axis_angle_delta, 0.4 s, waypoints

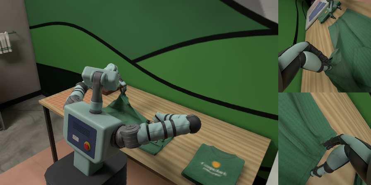R 439 -181 62, -27 0 -96, 96 0 -27, 70, tips 12 -2 104, 18 81 105, 3 80 105. L 579 289 207, 1 -2 -100, -21 98 -2, 0, tips 12 -31 106, 16 -42 105, 6 -43 107. Base. Camera -587 -801 1020, 70 55 -45, 63 -78 3

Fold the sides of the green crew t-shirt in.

right position: 0.0 0.0 0.0; rotation: -0.21 -0.98 -0.01 0.7; gripper: 7.0; thumb: 0.0 0.1 0.0; index: 0.0 0.0 0.0; middle: 0.0 0.0 0.0
left position: -2.8 0.0 -1.3; gripper: 0.1; thumb: 0.3 -2.2 -0.8; index: 0.0 1.2 -0.5; middle: -0.1 1.0 -0.5
base: 0.0 0.0 0.0
